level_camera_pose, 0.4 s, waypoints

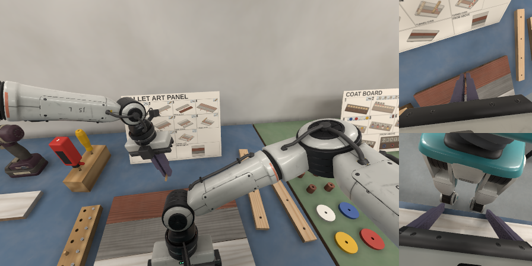R -27 558 33, 6 89 -44, -99 0 -12, 128. L -115 467 342, 23 97 0, 97 -23 -7, 6. Base. Head 0 40. Camera 576, 0 64 77, 100 0 0
R493639258506589456401500488128 L471617336523597500597477493006 B500500500 E500500

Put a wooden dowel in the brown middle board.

L485628342502599486599500512000
